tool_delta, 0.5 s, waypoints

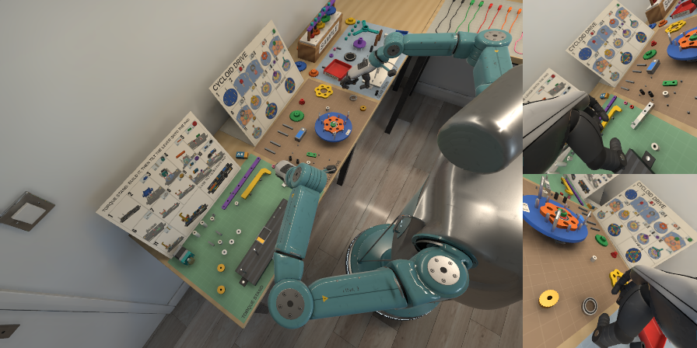R 285 876 860, 0 100 1, -99 0 11, 26, tips 16 19 107, 16 75 108, 6 44 75. L -14 791 392, 0 100 0, 62 0 -78, 22, tips 17 -21 107, 17 -72 108, 6 -43 75. Base. Camera 916, -11 87 47, 99 13 0

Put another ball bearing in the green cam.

R515499545500501500501t499500500i500500500m500500499 L500500500500500500499t499500500i500500500m500500499 B500500500
